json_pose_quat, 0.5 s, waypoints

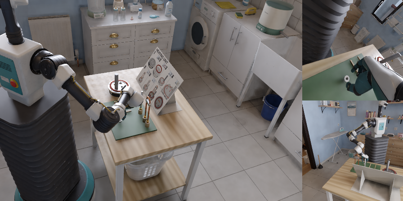R 296 -365 59, 0 0 -100, 20 98 0, 20, tips 14 22 124, 15 72 126, 6 43 74, -10 40 66, -22 39 60. Base. Camera -731 -965 1233, 70 28 -65, 44 -89 9
{"arm": {"position": [0.296, -0.365, 0.059], "rotation": [0.002, 0.100, 0.995, 0.000], "gripper": 0.020, "thumb": [0.014, 0.022, 0.124], "index": [0.015, 0.072, 0.126], "middle": [0.006, 0.043, 0.074], "ring": [-0.010, 0.040, 0.066], "little": [-0.022, 0.039, 0.060]}, "base": [0.000, 0.000, 0.000]}

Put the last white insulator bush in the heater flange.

{"arm": {"position": [0.295, -0.366, 0.029], "rotation": [-0.002, 0.096, 0.995, 0.001], "thumb": [0.015, 0.022, 0.124], "index": [0.015, 0.071, 0.126], "middle": [0.006, 0.044, 0.075], "ring": [-0.010, 0.041, 0.066], "little": [-0.021, 0.039, 0.060]}}
